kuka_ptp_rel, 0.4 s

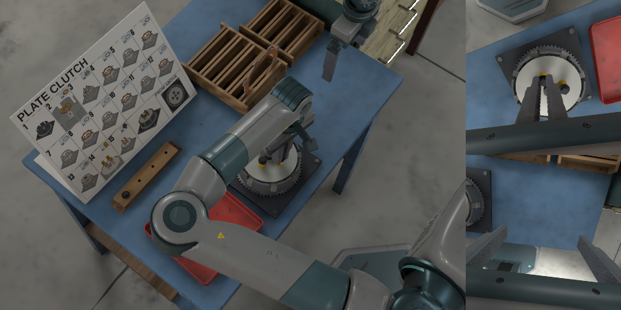R joints 116 49 -102 118 -72 89 -113, 511 -245 979, 0 0 -100, 0 -100 0, 128. L joints 96 21 -91 116 -85 89 -97, 491 24 888, 1 0 -100, 20 98 0, 11. Torso joints 594. Camera 191 574 2140, 28 -34 -90, -77 -63 0

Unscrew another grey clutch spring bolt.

R: PTP_REL {A1 0.17, A2 0.01, A3 0.08, A4 -0.05, A5 0.18, A6 0.14, A7 -0.03}
L: PTP_REL {A1 1.86, A2 -0.30, A3 -1.60, A4 -0.37, A5 1.31, A6 -1.29, A7 45.77}
L: GRIP(0.0)
SET_torso({t1 -1.7})
